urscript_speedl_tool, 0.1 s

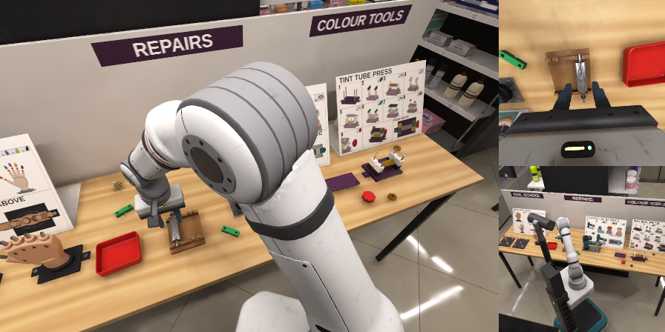R -224 595 337, 0 100 0, -94 1 -34, 39. Base. Camera 669, 0 74 68, 100 0 0

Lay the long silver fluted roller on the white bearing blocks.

speedl(in_tool([0.000, 0.000, 0.000, 0.00, 0.00, 0.00]), a=5)
rq_move(165)
set_base([0.000, 0.000, 0.00])
